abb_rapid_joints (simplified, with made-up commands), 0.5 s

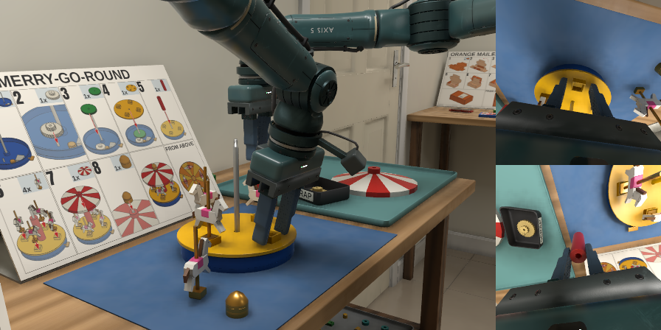R joints 81 20 -83 61 -99 90 -140, 584 -137 112, -1 0 -100, -1 100 0, 27. L joints 93 17 -117 104 70 -64 93, 440 35 46, 25 0 -97, 2 100 0, 42. Torso joints 398. Base. Camera 56 610 293, 58 -79 -22, -81 -59 -1
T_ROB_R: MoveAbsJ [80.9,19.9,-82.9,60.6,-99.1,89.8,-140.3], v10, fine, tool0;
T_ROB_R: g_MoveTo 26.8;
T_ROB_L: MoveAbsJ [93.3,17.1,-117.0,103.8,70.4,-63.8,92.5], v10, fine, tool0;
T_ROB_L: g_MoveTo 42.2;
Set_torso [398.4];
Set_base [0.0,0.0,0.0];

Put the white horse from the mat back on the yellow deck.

T_ROB_R: MoveAbsJ [85.8,19.1,-81.2,63.7,-96.5,95.4,-136.5], v150, fine, tool0;
T_ROB_R: g_MoveTo 0.0;
T_ROB_L: MoveAbsJ [96.1,19.7,-114.9,105.8,74.4,-66.0,90.3], v60, fine, tool0;
Set_base [-0.2,-0.2,0.0];
